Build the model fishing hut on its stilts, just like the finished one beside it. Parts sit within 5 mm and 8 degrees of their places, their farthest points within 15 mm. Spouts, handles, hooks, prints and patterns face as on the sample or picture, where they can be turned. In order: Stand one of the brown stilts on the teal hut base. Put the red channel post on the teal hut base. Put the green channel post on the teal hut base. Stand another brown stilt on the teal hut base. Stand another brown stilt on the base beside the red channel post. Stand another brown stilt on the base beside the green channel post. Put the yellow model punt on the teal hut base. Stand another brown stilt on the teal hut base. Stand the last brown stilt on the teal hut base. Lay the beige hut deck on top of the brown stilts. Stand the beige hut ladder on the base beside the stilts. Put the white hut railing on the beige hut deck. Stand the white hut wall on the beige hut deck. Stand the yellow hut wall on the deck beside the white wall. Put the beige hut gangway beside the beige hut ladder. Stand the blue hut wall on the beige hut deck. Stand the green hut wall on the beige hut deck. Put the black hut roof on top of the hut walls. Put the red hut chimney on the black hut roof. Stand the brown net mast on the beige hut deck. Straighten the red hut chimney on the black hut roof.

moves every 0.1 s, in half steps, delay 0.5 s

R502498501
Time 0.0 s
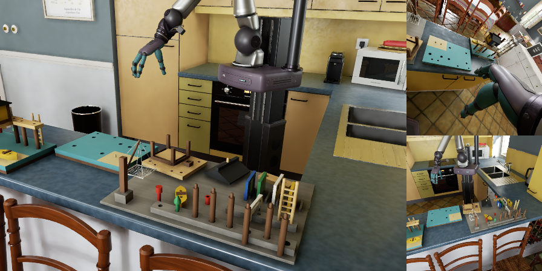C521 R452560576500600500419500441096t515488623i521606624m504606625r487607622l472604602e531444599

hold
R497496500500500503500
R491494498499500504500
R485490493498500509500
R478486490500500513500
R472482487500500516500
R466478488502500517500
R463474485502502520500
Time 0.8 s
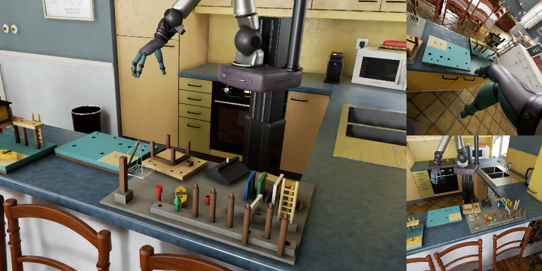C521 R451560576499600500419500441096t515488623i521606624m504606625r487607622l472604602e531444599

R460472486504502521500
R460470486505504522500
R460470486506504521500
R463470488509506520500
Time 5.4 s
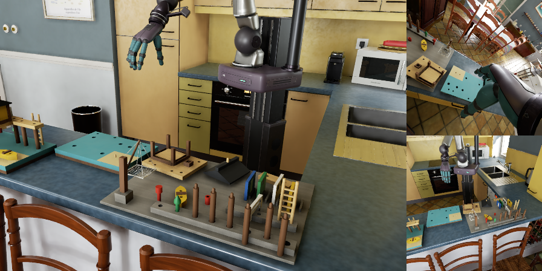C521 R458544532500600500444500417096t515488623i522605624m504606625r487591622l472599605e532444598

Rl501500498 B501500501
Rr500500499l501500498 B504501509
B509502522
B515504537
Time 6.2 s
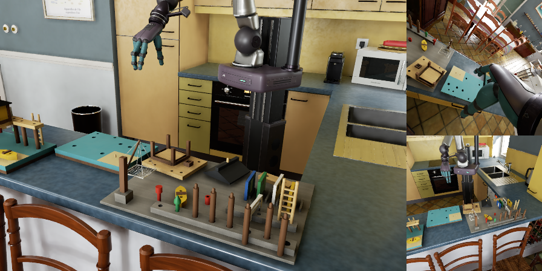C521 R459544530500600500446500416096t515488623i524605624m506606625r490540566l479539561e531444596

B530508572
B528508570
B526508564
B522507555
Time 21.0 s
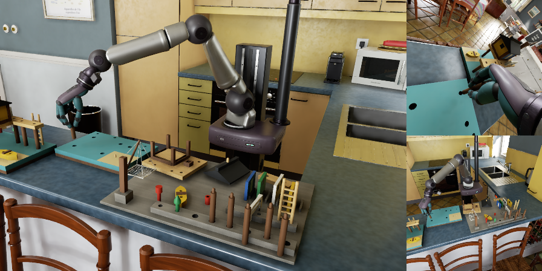C521 R392594517500600500408500461004t516536624i524554625m507556626r490543556l478542551e498515548

hold
R502510501502500507500
R504520501503500513500
R504528501503500513500
R504526501
R502520501
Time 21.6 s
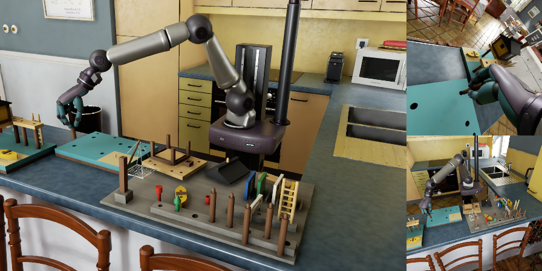C521 R392594517500600500408500461004t516536624i524554625m507556626r490543556l478542551e498515548

R502518501
R502514501
R502514501
R502512501
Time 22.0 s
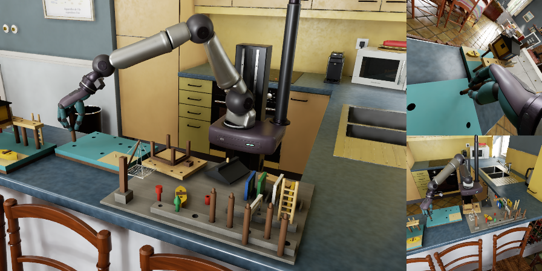C521 R392598517495600502408496461004t516536624i524554625m507556626r490543556l478542551e499515548

R502512501
hold
R503508503
hold
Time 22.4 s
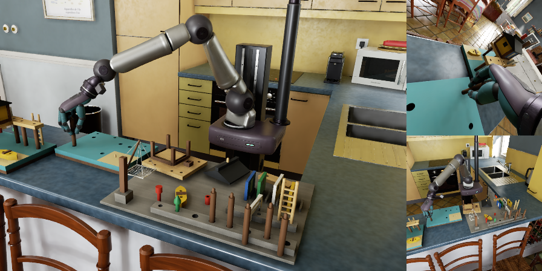C521 R392601517494600502408495460004t516536624i524554625m507556626r490543556l478542551e498515548

hold
R503502503t500508498i499497499m499495498
R503498503t500499500i500499500m500499500
R503496503t500498500i500502500m500502500
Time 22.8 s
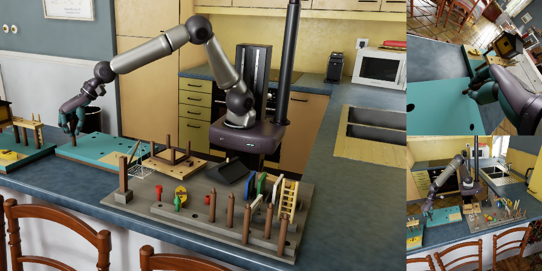C521 R392602517494600501408495461004t516536624i524554625m507556625r490543556l478542551e498516547

R503494503t500496500i500504500m501504500
R503482503t500496500i500505500m500504500
R500466503
R500450503t500499500i500503500m500503500r500499502l500499501
R500440503i500503500r501497503l501497503
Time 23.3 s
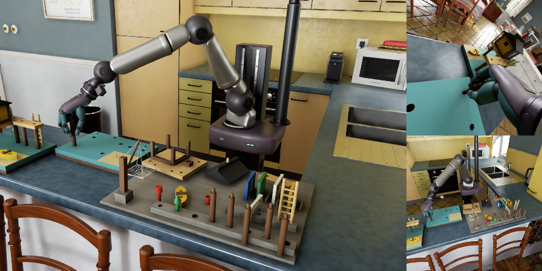C521 R392602517494600502408495461007t516534624i524555625m507557626r490543556l478542551e498516547

R502442501r500499505l501498505
R502452501t499505500i500496500m499494499r500499509l501499508
R502468501i500496500
Ri500495500
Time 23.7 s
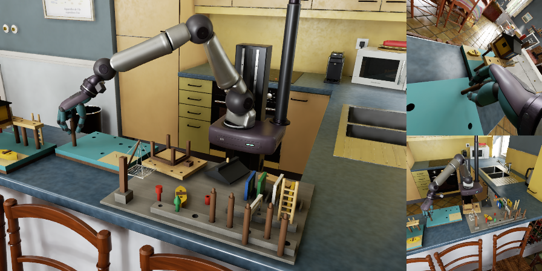C521 R392599517494600502408495461014t516531624i524560625m507561626r490543556l478542551e499515548

Rt500504500i500495500m500495500
Rt500504500
Rt500504500i500495500m500496500
R502500501t501500500i500498500m501500500
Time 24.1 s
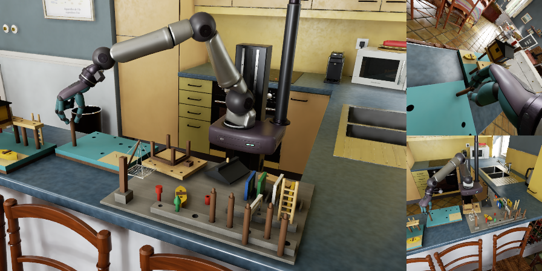C521 R392590517494600502408495460012t515533624i524560625m506560625r490541563l479539558e501513548

R502506501t501504498i499498499m500499499r500500499l500500499
R503512503t501508497i498497498m500497498r500500497l500500497
R503518503l501500497
R505522504t500508497r500500497
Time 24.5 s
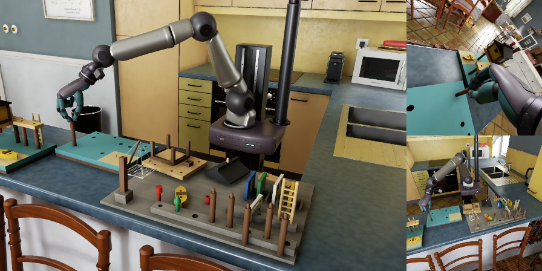C521 R392589517494600502408495461001t515538624i524554626m506554625r490541566l479539560e502513549

R506528502t501508497i499495498m499496498r500500497l501501497
R506532502t501509497
R506536502r500500497
R505540504r500500497l500500498
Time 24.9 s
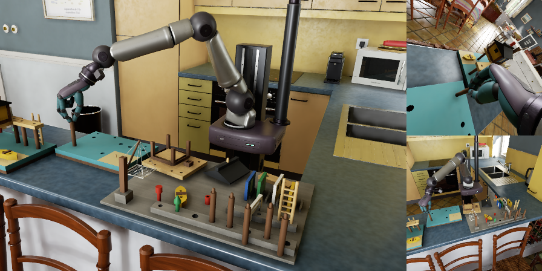C521 R392589517494600502408495461000t515539624i523554625m506553625r490541564l479539558e501513549

R505544504
R505548504r500501497l500500498
R505548504
hold
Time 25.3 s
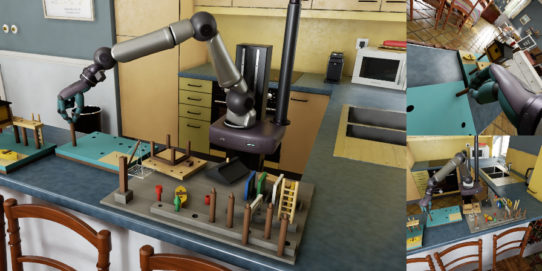C521 R392590517492600501408493461000t515540623i524554625m505552624r490541561l479540555e501513549

Rr500501499l500501499
hold
hold
R505544504r499501499l500501499
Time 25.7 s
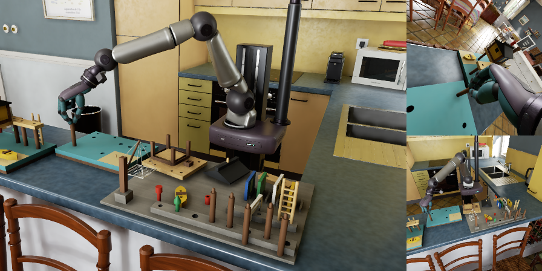C521 R392591517492600500408493461000t514540623i524554625m505552623r490541558l479540553e501513549

R505550504
R505550504
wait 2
R500522503
R499504502
